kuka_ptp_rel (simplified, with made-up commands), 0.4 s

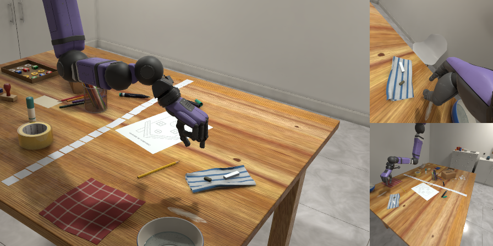R joints -33 11 99 -49 -63 23, 349 396 155, 4 9 -100, 44 89 10, 11, tips 15 27 122, 15 68 123, 6 36 87, -9 31 79, -18 32 70. Torso joints 344. Base. Camera 1312 202 727, -87 15 -46, 14 99 6

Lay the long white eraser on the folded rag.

END
